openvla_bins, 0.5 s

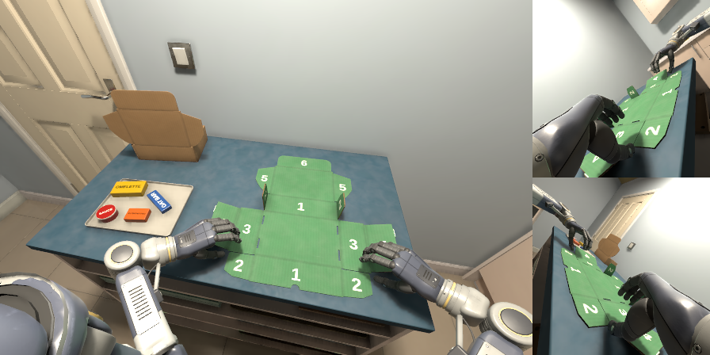R 264 227 570, -45 23 86, -55 -83 -7, 49, tips 15 15 124, 21 79 125, 4 79 125, -12 80 122, -27 82 109. L -101 184 613, 58 35 74, -69 69 22, 50, tips 15 -14 125, 21 -79 126, 4 -79 125, -12 -80 122, -27 -82 109. Base. Head 12 45. Camera 1465, 0 -71 -71

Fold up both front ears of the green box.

116 128 129 128 126 128 130 128 128 128 128 128 128 128 128 128 128 128 128 128 128 128 140 130 127 128 128 128 131 128 128 128 128 128 128 128 128 128 128 128 128 128 128 128 128 128 128 128 128
